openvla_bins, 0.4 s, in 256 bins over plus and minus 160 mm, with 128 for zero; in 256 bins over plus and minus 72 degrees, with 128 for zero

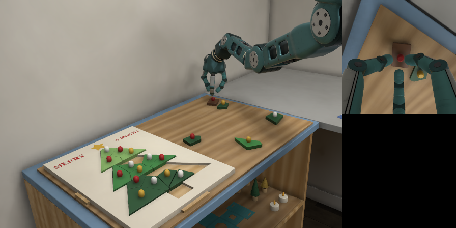R 181 -104 1496, 1 84 54, 73 37 -58, 24, tips 0 -21 153, 17 10 152, -17 10 153. Base. Camera 566, -6 -92 -39

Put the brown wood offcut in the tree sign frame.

129 146 137 128 128 128 43 128 128 128 128 128 128 128 128 128 128 128 128
